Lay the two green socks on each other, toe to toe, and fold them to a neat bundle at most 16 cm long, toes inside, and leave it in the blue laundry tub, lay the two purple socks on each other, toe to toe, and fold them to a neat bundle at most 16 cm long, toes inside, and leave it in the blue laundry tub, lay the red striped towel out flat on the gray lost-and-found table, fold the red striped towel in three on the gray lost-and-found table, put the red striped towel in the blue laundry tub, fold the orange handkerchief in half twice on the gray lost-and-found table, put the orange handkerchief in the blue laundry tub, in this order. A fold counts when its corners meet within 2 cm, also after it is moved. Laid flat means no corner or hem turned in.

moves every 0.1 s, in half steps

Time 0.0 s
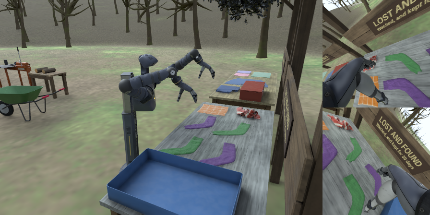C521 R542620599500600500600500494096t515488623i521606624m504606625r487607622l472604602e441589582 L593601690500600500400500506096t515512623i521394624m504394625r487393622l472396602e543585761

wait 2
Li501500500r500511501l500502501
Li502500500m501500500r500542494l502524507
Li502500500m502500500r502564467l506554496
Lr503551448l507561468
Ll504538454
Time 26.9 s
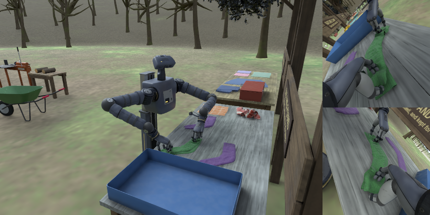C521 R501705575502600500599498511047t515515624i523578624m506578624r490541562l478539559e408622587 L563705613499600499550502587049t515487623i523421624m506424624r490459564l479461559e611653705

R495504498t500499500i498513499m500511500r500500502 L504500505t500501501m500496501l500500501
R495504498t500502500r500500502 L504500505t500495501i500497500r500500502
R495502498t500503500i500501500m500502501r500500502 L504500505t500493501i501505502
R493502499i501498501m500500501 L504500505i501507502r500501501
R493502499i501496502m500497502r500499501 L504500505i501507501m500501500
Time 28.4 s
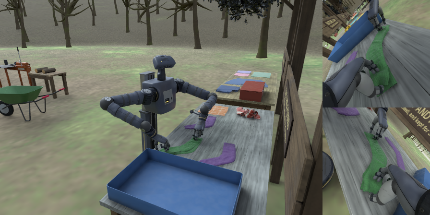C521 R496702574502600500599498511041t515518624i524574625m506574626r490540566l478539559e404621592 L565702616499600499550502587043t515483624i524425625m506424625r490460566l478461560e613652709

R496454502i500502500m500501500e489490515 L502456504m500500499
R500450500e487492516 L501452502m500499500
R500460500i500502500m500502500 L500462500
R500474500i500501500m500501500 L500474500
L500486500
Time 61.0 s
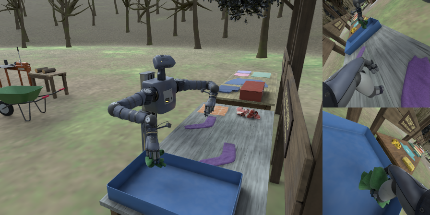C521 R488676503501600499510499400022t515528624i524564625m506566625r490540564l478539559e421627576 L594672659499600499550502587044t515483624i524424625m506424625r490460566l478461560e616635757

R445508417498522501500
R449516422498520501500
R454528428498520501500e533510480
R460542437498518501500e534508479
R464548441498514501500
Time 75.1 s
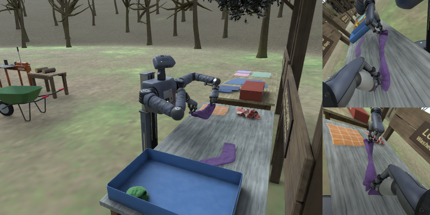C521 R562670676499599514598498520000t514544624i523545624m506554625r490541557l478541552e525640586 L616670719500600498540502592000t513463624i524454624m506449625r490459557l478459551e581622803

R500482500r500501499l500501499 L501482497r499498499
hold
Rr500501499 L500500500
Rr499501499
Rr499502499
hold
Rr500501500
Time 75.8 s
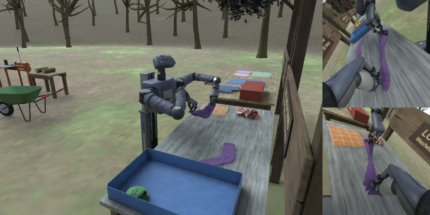C521 R562669676499599514598498520000t514544624i523545624m506554625r490543556l478542551e525639586 L616669719499600498540502592000t513463624i524454624m506449626r490457556l478458551e581622803

hold
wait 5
B502500501
B510500509
B525501522
R506502498 B540501536
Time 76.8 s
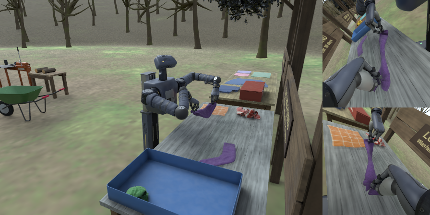C521 R568668676499599514597497525000t514544624i523545624m506554625r490543556l478542551e533639584 L619668721500600498536502593000t513463624i524454624m506449626r490457556l478458551e582622803

L510504498 B549502542
B550502543
B544502538
B532501527
B516500513
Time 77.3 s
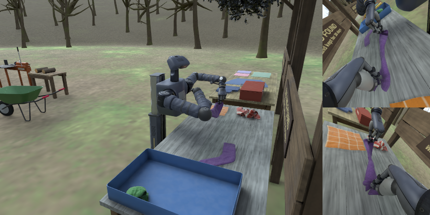C521 R591669673496599514593498537000t514544624i523545624m506554625r490543556l478542551e569639578 L636669725499600498523502597000t513463624i524454624m506449626r490457556l478458551e586622801

L493498499
hold
hold
hold
hold
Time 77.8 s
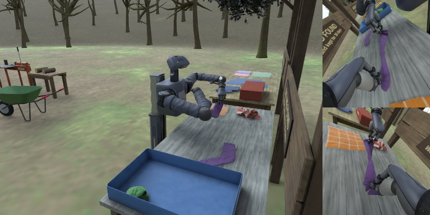C521 R591669674497599514593498537000t514544624i523545624m506554625r490543556l478542551e570639578 L635669725500600498523502597000t513463624i524454624m506449626r490457556l478458551e586622801

hold
L498498501
hold
hold
hold
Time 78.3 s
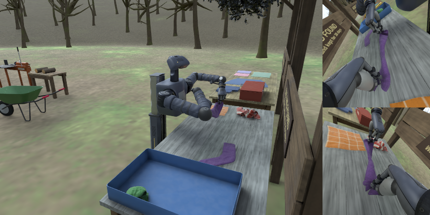C521 R591669674497599514593498537000t514544624i523545624m506554625r490543556l478542551e570639578 L635669725500600498523502597000t513463624i524454624m506449626r490457556l478458551e586622801

hold
hold
R498500486 L497500484
R497500467 L498502464
R494502440498502501500 L498502438500502500500
R493504418497502499500 L497502416
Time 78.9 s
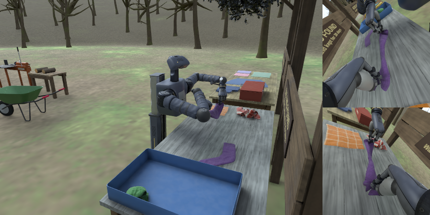C521 R590669666497599513593498537000t514544624i523545624m506554625r490543556l478542551e565639572 L635669718500600498523502597000t513463624i524454624m506449626r490457556l478458551e591624799

R491504406 L498502403500502500500
R489504403498502501500 L496502399
R491502402497502499500 L496502398499502498500
R492502404497502499500 L496502399
R491504402496502500500e388486446 L496502399500502500500
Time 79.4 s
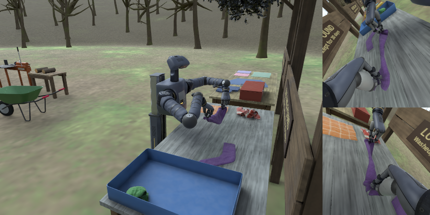C521 R588670640498599511594498535000t514544624i523545624m506554625r490543556l478542551e538640551 L634670690500600498525502597000t513463624i524454624m506449626r490457556l478458551e612632785

R491504402 L498504399500502500500e569518423
R491504402 L498504399e562514421
R491504402498502501500 L496502399499502498500e556514417
R491502402496502500500 L496502399e551512411
R492502404 L496504399500502500500e544510410
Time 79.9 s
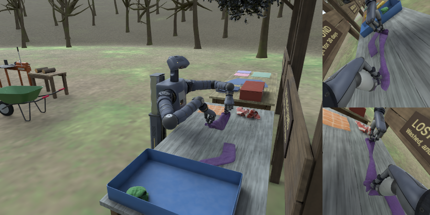C521 R585671612499600508594498534000t514544624i523545624m506554625r490543556l478542551e507636543 L634671662499600499527501596000t513463624i524454624m506449626r490457556l478458551e629636762

R492504404497502499500 L496504399500502500500e537508408
R491504402497502499500 L496504399499504498500e531504404
R491504402497502499500 L496502399
R491504402497502499500 L496502399
R491504402496502500500 L496504399498502501500
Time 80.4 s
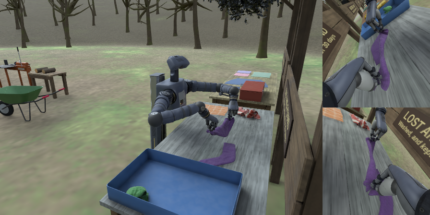C521 R583672588500600507595498532000t514544624i523545624m506554625r490543556l478542551e487632544 L633672636500600499529501596000t513463624i524454624m506449626r490457556l478458551e637637734

R492504404 L498504399
R492504404497500499500 L498502399499502498500
R491502402497502499500 L496502399499502498500e491492402
R491502402496502500500 L496502399e484488402
R492504404 L498504399497502499500
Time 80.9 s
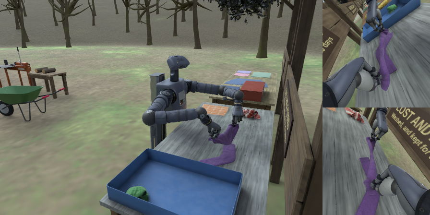C521 R581673558501600503595498531000t514544624i523545624m506554625r490543556l478542551e479630546 L632673605499600499531501595000t513463624i524454624m506449626r490457556l478458551e636636706

R492504404497502499500 L499504400
R492504404497502499500 L499502400499502498500
R491502408496502500500 L498502403500502500500
R492502414 L497502410498502501500e443472402
R494502435497500499500 L498502434497502499500e452466423
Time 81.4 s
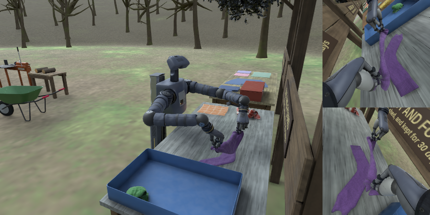C521 R578674531501600501596499529000t514544624i523545624m506554625r490543556l478542551e481631546 L631674578498600499533501594000t513463624i524454624m506449626r490457556l478458551e623633677

R496500460 L502498458e463476448
R497498484 L503498481e479488472
hold
hold
hold
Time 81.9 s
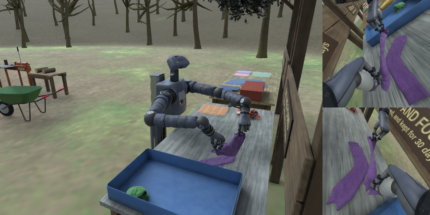C521 R578674526502600501596498529000t514545624i523545624m506554625r490543556l478542551e482632545 L631674572499600498534502594000t513463624i524454624m506449626r490457556l478458551e618629670

R500500500
R500500500
hold
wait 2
R499508503 L499510503
R499520503 L497522503
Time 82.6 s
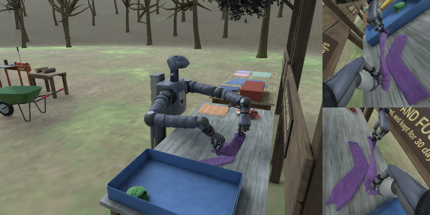C521 R578675526502600500596498529000t514545624i523545624m506554625r490543556l478542551e482632545 L631675572499600498534502594000t513463624i524454624m506449626r490457556l478458551e618630670

R497536503 L497536503
R495550504 L496548506
R492556508 L492554508
R489554511 L491556510
R485550515 L487552514
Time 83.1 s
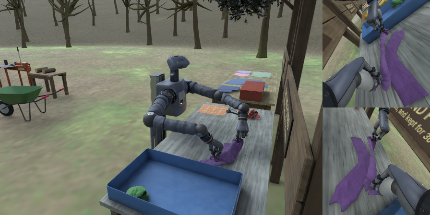C521 R576688528501600500596499529000t514545624i523545624m506554625r490543556l478542551e480633546 L629688574499600498534502594000t513463624i524454624m506449626r490457556l478458551e619638673

R483548520 L483548520e517522525
R482544523 L479544522
R479538522 L480538524
R479534522 L480534524
R481532521 L481530521
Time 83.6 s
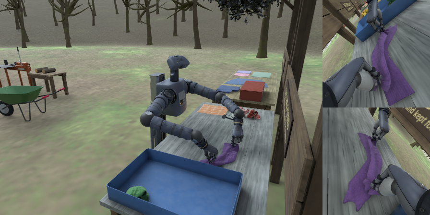C521 R571700533501600500596498529000t514545624i523545624m506554625r490543556l478542551e476633547 L624700580499600498534502594000t513463624i524454624m506449626r490457556l478458551e624644681

R480528519 L482526519
R484524518 L484522518
R488518514 L488514514
R492512508 L493510509
R495508504
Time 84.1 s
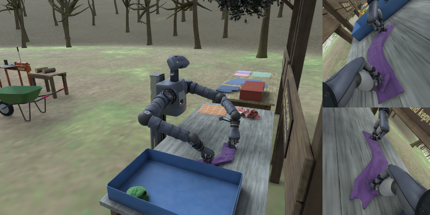C521 R567705537502600500596498529000t514545624i523545624m506554626r490543556l478542551e473632548 L620704584500600498534502594000t513463624i524454624m506449626r490457556l478458551e626646685

hold
L500504500
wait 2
R496508502t506535480i494485492 L501504502t507462480i493516491m498519488
R494508501t504522488i499497498m500491493r500499502l500499501 L502504504t505474487i497505497m499509493r500501502l500501501
R494506501t502495499i501512502m500509499r500499503l501499503 L501504506t503499498i501488502m500489499r500501503l501501502
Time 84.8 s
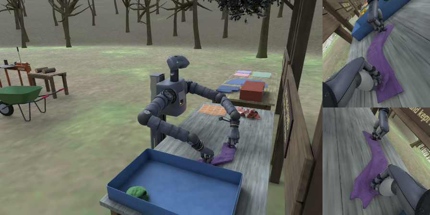C521 R566705537502600500596498529000t515546623i525548625m507555625r490543557l478541551e472631549 L620705585499600498534502594000t513462624i524452625m507448625r490458557l478459552e626646685

R493506499t501477502i502527502m500519500r500498508l501497506 L502504506t502518500i500474501m500481499r500502508l501502507
R493506499t500472502i500526501m500522501r500498507l501498507 L502502506t502524501i500474501m499476500r500501505
R493506499t500469501i499523500m500520501 L502500506t501525501i499478499m499479501
R495506498t500476498i497521498m500514500r500499503 L504502505t500517500i498482498m500491501r500500502l500501502
R495506498t500482498i497518498m500509500l500500501 L503502503t500511499i499487497l500500502
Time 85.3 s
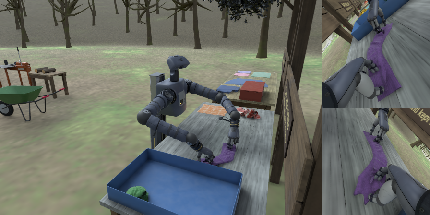C521 R565705537502600500596498529052t516512624i523578624m506580625r490540565l479539559e471631549 L621705586499600498534502594052t515487624i523420624m506422625r490460564l478461559e627647687

R495504498i498513499 L502502504i500496499r500500502
R495504498t499501501i500507500m500502501 L502500506t500498500i501500501r500500502
R495504498t499509502i501502501m500500501 L502500506t500482499i501508502m500505499r501500500l501500499
R495504498t500511501i501499501m500498501 L502500506t502467495i500514500m500511497r500500497l501500497
R495504498i501496501m500496501 L502502506t503458488i499520498m499517495
